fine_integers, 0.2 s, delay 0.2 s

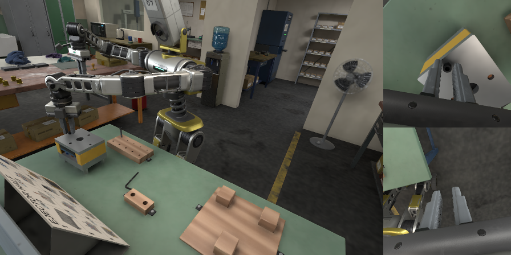R 365 -340 291, 0 0 -100, 23 -97 0, 17. L 533 -42 137, 0 0 -100, -81 59 0, 18. Base. Camera 667 821 590, -62 -63 -47, -74 66 9
36482,-33986,29139,-31177,-3624,-6,1740,53269,-4163,13720,-14247,27973,1,1799,0,0,0

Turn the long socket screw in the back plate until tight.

36480,-33989,29155,-31176,-3621,-10,1739,53258,-4166,13736,-17268,26207,0,1799,0,-1,1
